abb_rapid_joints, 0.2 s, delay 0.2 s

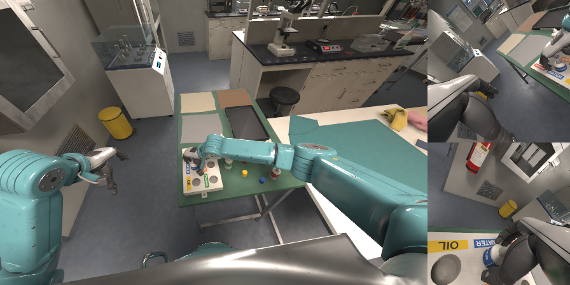R joints 58 16 -83 83 39 -48 28, 478 32 853, 0 0 -100, 69 73 0, 55, tips 15 12 125, 21 82 125, 4 82 125. L joints 12 26 -4 144 22 -110 24, 379 254 1020, 0 0 -100, -100 0 0, 96, tips 15 12 123, 21 -106 124, 4 -106 125. Torso joints 375. Base. Head -8 50. Camera 123 -11 1427, 64 -9 -77, -14 -99 0
T_ROB_R: MoveAbsJ [58.2,16.3,-83.0,83.3,39.5,-48.5,27.8], vmax, fine, tool0;
T_ROB_R: g_MoveTo 55.0;
T_ROB_R: Set_thumb [14.8,11.7,124.6];
T_ROB_R: Set_index [21.4,81.6,125.2];
T_ROB_R: Set_middle [3.6,81.8,125.2];
T_ROB_L: MoveAbsJ [12.4,25.7,-3.5,143.8,21.7,-109.7,23.9], vmax, fine, tool0;
T_ROB_L: g_MoveTo 96.0;
T_ROB_L: Set_thumb [15.1,12.0,123.1];
T_ROB_L: Set_index [21.2,-105.7,124.2];
T_ROB_L: Set_middle [4.1,-106.2,125.3];
Set_torso [375.1];
Set_base [0.0,0.0,0.0];
Set_head [-8.0,50.0];

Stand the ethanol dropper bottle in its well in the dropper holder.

T_ROB_R: MoveAbsJ [59.9,17.3,-81.9,87.1,40.6,-51.8,28.5], vmax, fine, tool0;
T_ROB_R: g_MoveTo 57.8;
T_ROB_R: Set_thumb [14.9,11.4,124.6];
T_ROB_R: Set_index [21.4,83.6,125.2];
T_ROB_R: Set_middle [3.6,83.8,125.2];
Set_head [-8.1,50.0];
